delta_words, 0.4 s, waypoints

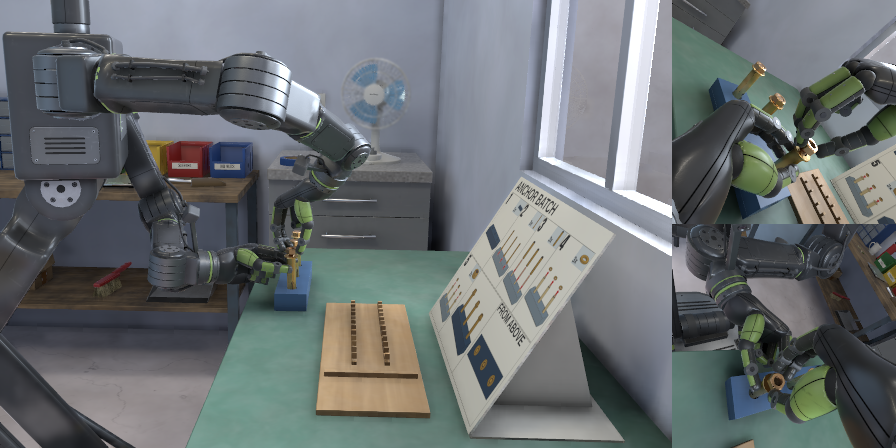R -76 322 1197, -3 100 -1, -79 -2 61, 18, tips 15 29 124, 24 64 126, 6 61 124, -10 42 56, -22 41 51. L -84 362 1199, 97 14 -21, -21 0 -98, 12, tips 14 -31 124, 24 -58 125, 6 -59 125, -10 -43 56, -22 -42 51. Base. Camera 441, 0 23 97, 100 -2 0

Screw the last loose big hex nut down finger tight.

R away 2 tipaway 1 ccw 44 open 12t500494500i499505500m500508501r500498506l501497504 L right 1 down 1 tipaway 0 close 12t501483495i498510496m500509495r500500500l501500501 B500500500
